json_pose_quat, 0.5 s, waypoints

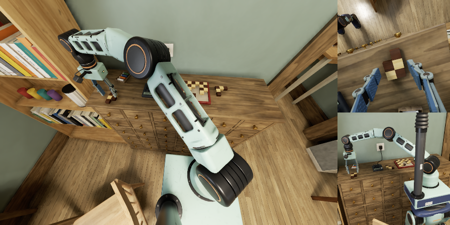R 404 537 58, 1 0 -100, 5 100 0, 65. Base. Head 6 57. Camera -11 142 547, 54 5 -84, 10 -100 0
{"arm": {"position": [0.404, 0.537, 0.058], "rotation": [0.005, 0.026, 1.000, -0.001], "gripper": 0.065}, "base": [0.000, 0.000, 0.000], "head": [0.099, 0.998]}

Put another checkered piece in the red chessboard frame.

{"arm": {"position": [0.403, 0.536, 0.031], "rotation": [0.005, 0.027, 1.000, 0.000]}, "base": [0.000, 0.001, 0.001]}
